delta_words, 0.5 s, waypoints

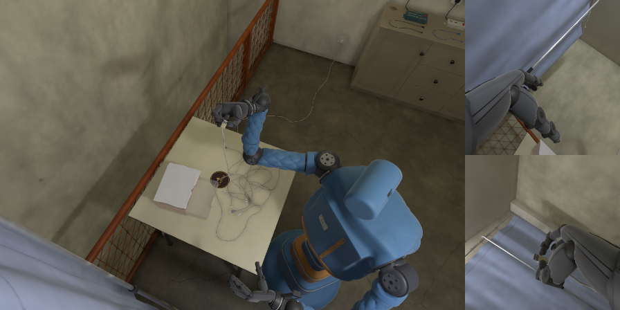R -8 773 594, -21 -18 -96, -97 -8 23, 3, tips 17 31 108, 25 57 109, 6 45 63, -14 43 56. L 82 1159 200, -49 -5 87, 83 27 48, 96, tips 17 13 122, 29 -106 123, 6 -107 125, -18 -107 121. Camera 2377, 2 85 52, 100 -3 0

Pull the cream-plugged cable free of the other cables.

R right 2 down 1 close 3t502510496i499491495m500500501r500500500 L right 0
